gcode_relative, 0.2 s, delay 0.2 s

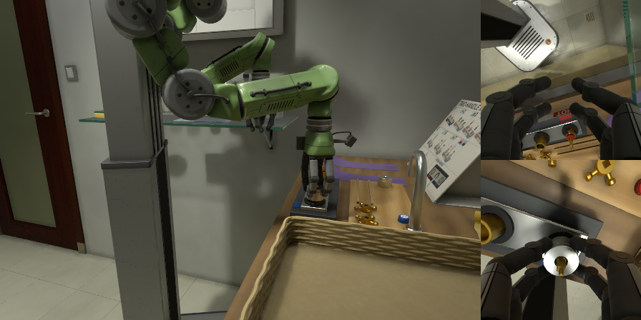R 337 -136 78, 0 0 -100, -5 -100 0, 19, tips 19 -17 146, 18 18 146, -18 19 146, -18 -18 146. L 243 169 191, 0 0 -100, 70 71 0, 24, tips 18 20 147, 18 -20 147, -18 -20 147, -18 20 147. Base. Camera 92 -827 345, 8 96 -26, 100 -9 -1

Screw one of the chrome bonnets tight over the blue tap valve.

T1 G91 G1 X-0.4 Y0.0 Z0.0 A0.0 B0.2 C-24.4 S4.4
T2 G91 G1 X0.0 Y0.0 Z0.0 A0.0 B0.0 C0.0 S24.0
